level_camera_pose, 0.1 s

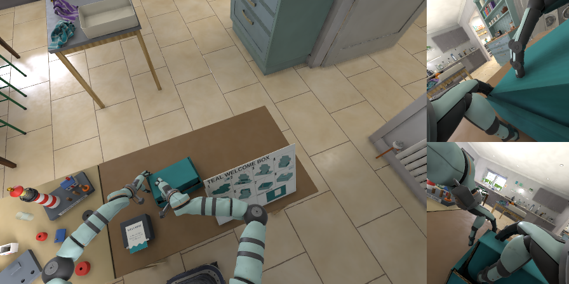R -284 995 255, -43 90 7, -45 -28 85, 66, tips 12 -2 105, 18 73 106, 4 81 105. L -358 1047 308, 31 94 12, -4 14 -99, 71, tips 13 2 105, 18 -82 106, 3 -81 105. Base. Camera 1878, -3 89 45, 100 4 0
R429749314457590507455472585066t500500500i500500500m500500500 L410762327531594512496514401071t500500500i500500500m500500500 B500500500

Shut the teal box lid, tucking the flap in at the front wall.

R429750315459591506455474586051t501508501i499499500m499495500 L410762327531594512496514401070t500499500i500502500
